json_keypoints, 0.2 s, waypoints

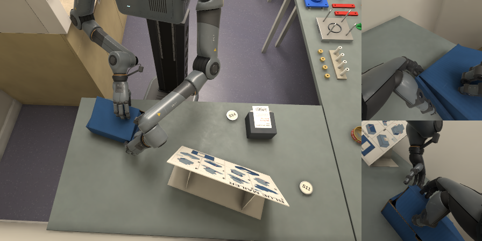R 440 -35 119, 24 6 -97, 94 23 25, 60, tips 17 14 124, 28 91 124, 6 90 124, -16 81 121. L 546 29 78, -57 -37 -73, -80 45 39, 88, tips 17 7 123, 28 -96 125, 6 -100 125, -17 -100 121. Base. Camera 825 331 1020, -40 -12 -91, -26 97 -1
{"right": {"points": [410.6, -42.8, 234.9, 402.1, -44.4, 108.8, 477.1, -25.8, 128.7], "thumb": [17.2, 13.8, 123.9], "index": [27.6, 90.5, 123.9], "middle": [5.6, 89.8, 123.6], "ring": [-15.6, 80.7, 121.2]}, "left": {"points": [614.5, 73.5, 165.4, 502.6, 53.5, 98.9, 589.3, 4.2, 56.3], "thumb": [16.9, 7.0, 123.3], "index": [28.1, -96.3, 125.4], "middle": [5.6, -99.5, 124.5], "ring": [-17.3, -99.7, 120.9]}, "base": [0.0, 0.0, 0.000]}

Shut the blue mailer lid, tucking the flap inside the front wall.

{"right": {"points": [392.9, -42.7, 196.2, 385.7, -45.6, 71.5, 451.6, -29.4, 86.7], "thumb": [16.9, 14.8, 123.8], "index": [27.1, 81.2, 124.7], "middle": [5.6, 82.2, 124.3], "ring": [-16.0, 83.7, 121.2]}, "left": {"points": [624.3, 82.0, 175.0, 511.7, 62.6, 108.8, 599.7, 12.6, 65.4], "thumb": [17.0, 6.9, 123.4], "index": [28.9, -99.2, 125.1], "middle": [5.6, -100.5, 124.5], "ring": [-17.0, -99.5, 120.8]}, "base": [-0.1, 0.0, 0.001]}
